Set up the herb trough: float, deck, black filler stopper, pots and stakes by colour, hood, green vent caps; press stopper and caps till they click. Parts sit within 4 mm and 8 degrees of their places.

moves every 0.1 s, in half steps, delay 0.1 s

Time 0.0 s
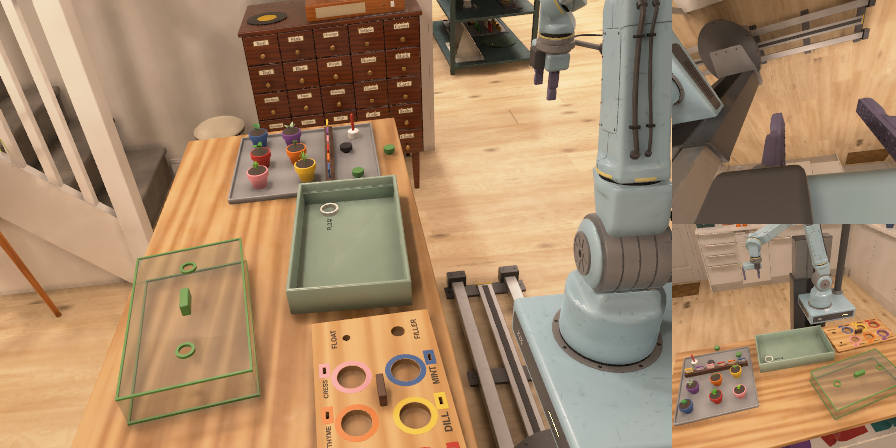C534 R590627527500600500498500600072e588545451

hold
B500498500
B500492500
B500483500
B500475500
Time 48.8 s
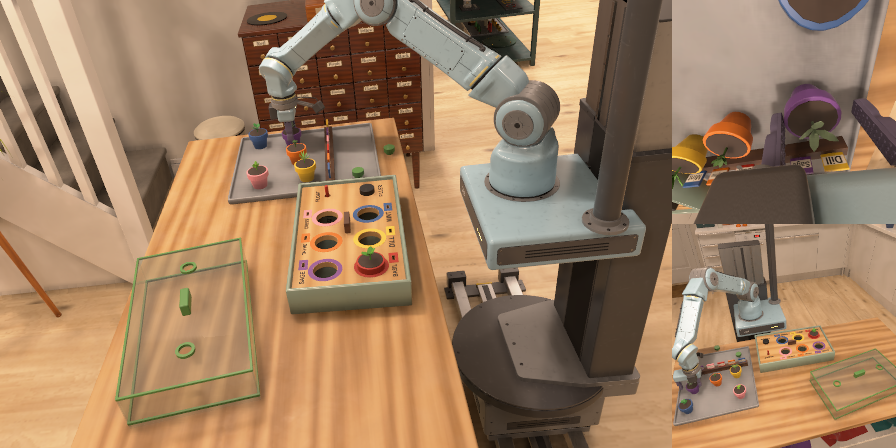C534 R446678616500600500502500600067e512587591

R500500500
hold
R501500498500500500496
R500500500
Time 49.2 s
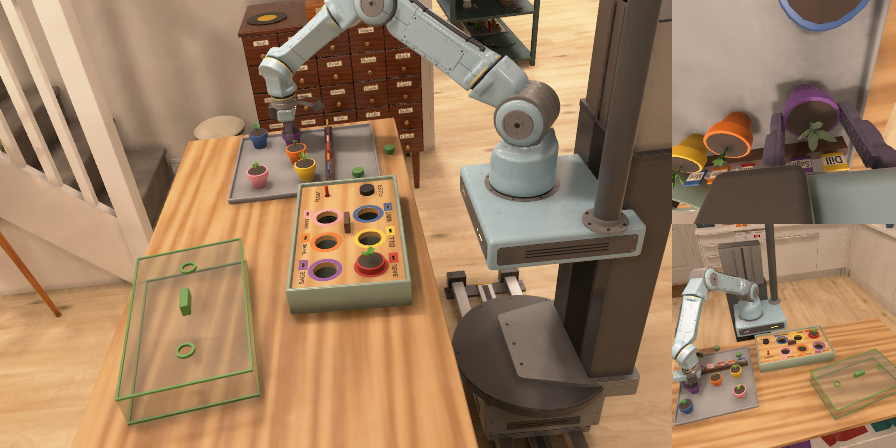C534 R446678616500600500502500600053e512587591

hold
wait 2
R500472500
R501440498
R502416488
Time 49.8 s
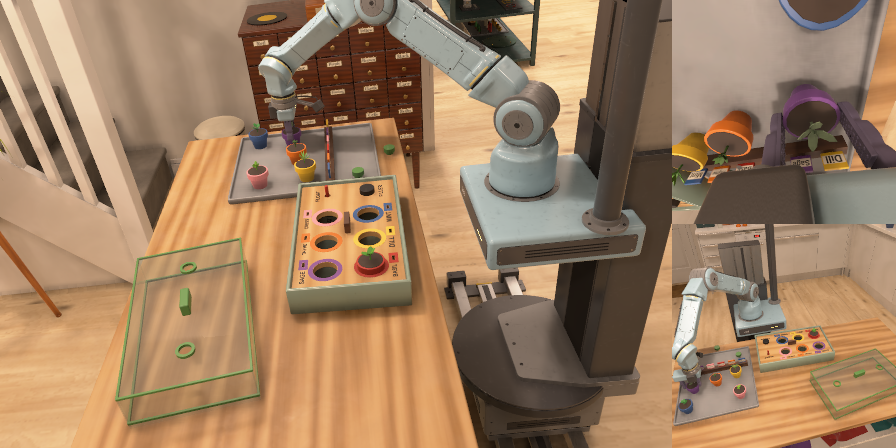C534 R446674616500600500502500600053e514584590

R502410471
R510430440
R514462412501500498500
R514482398
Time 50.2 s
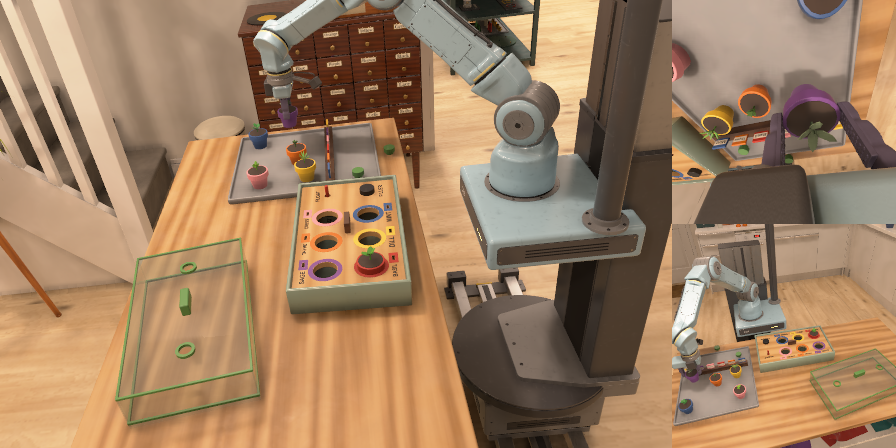C534 R448659609499600500502500600053e518576584

R517492395
R518496393
R518498393
R517496395
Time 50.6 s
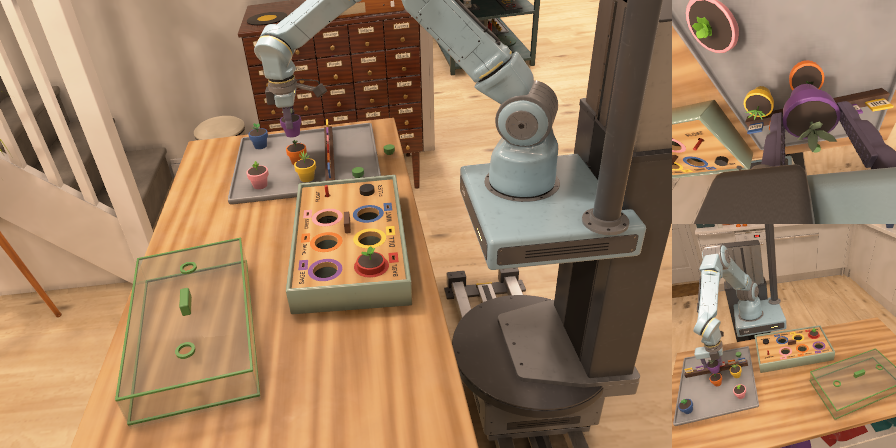C534 R452656583500600500502500600053e522566569

R517496395
R515496394
R516496392
R518496393
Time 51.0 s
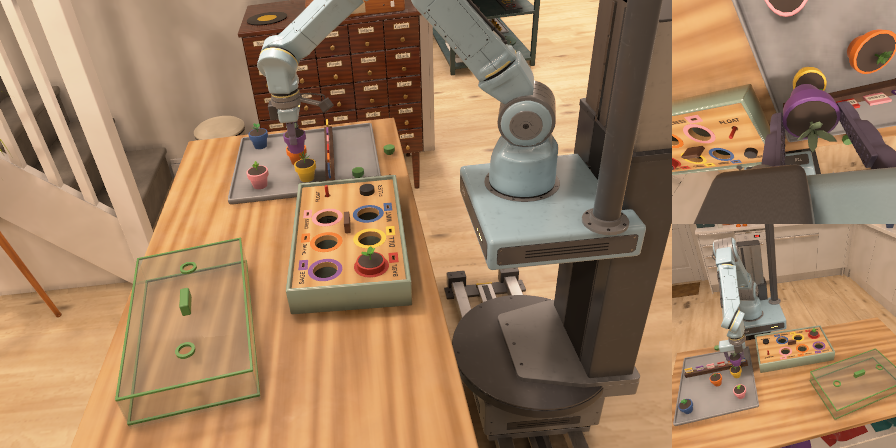C534 R455655563500600500502500600053e524562561

R517498395
R517496396e506492460
R518496393e506494460
R517496395
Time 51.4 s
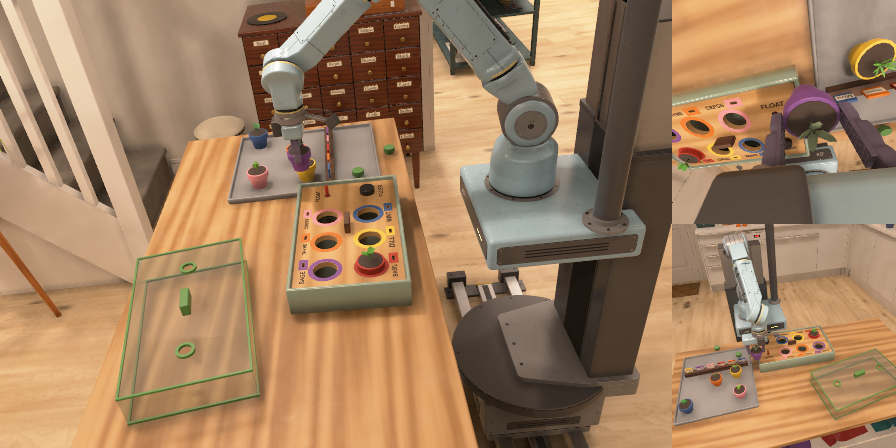C534 R460655536500600500502500600053e527559548

R517496395
R518496393
R518498393
R516498392
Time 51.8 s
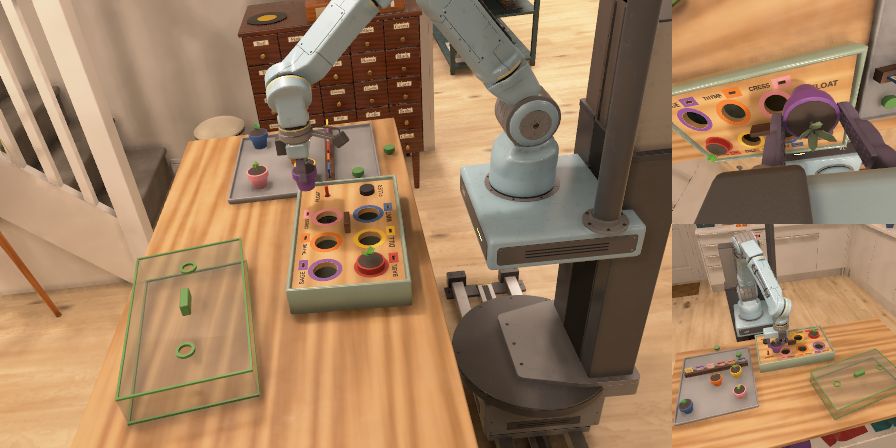C534 R463654516500600500502500600053e527559540

R515496394
R517496395
R517496395
R518498393
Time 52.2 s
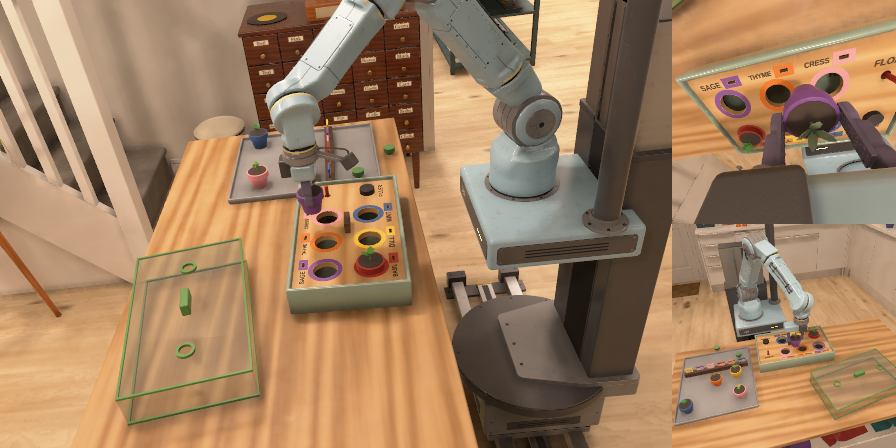C534 R467653492500600500502500600053e526561529

R517500396
R518518401
R514538414
R508548446
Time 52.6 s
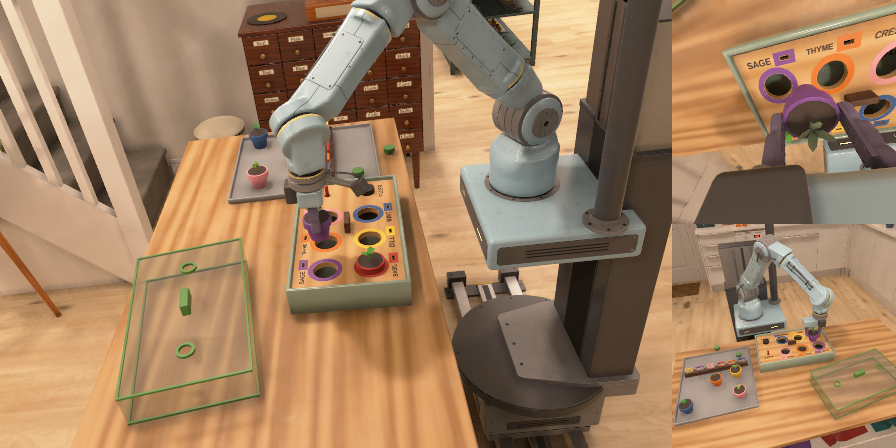C534 R471654469500600500502500600053e525566516

R504546480
R501528498
R500510500
hold
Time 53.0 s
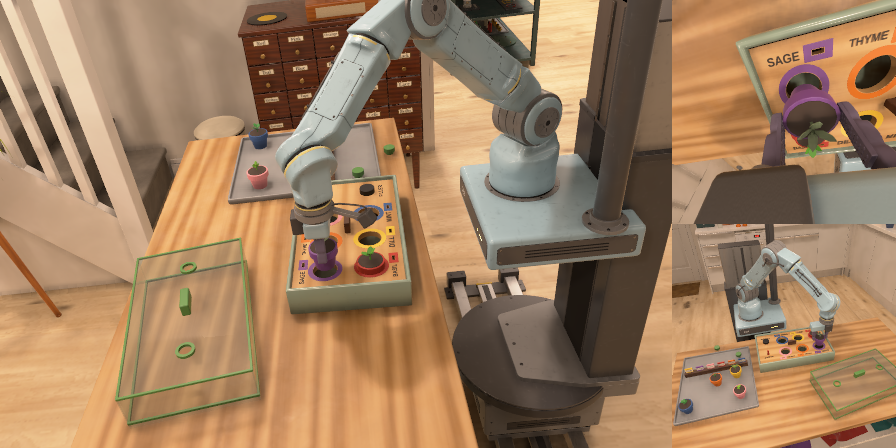C534 R472664461500600500502500600053e522571510

hold
hold
R498516501
R495532503
